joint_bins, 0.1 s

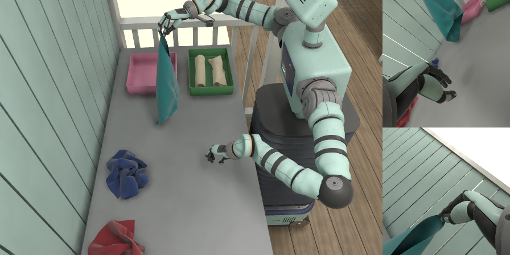R joints 90 52 -43 110 65 -79 76, 573 -38 456, 58 27 -77, 69 33 64, 0, tips 9 35 105, 16 36 103, 3 40 105. L joints 15 89 -26 138 59 -50 58, 389 272 103, 8 -4 -100, -90 42 -9, 18, tips 13 -24 104, 18 -54 105, 4 -55 105. Torso joints 238. Base. Camera 483 920 1067, 0 -65 -76, -100 2 -2

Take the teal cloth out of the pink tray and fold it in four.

128 128 128 128 128 128 128 0 128 128 128 128 128 128 128 128 128 128 128 128 128 128 128 128 57 128 128 128 128 128 128 128 128 128 128 128 128 128
